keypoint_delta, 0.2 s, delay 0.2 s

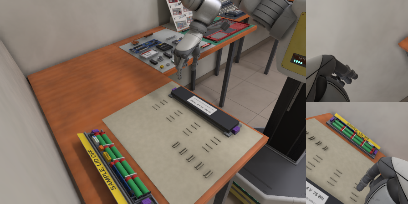R 96 403 630, 0 100 0, -79 0 -61, 42, tips 12 11 134, 16 91 136, 7 47 80, -11 44 71. L 339 223 60, 0 100 0, 79 0 61, 104, tips 9 10 133, 25 -112 135, 6 -113 135, -11 -113 131. Base. Camera 530, -6 65 75, 100 10 0

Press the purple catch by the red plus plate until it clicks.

done
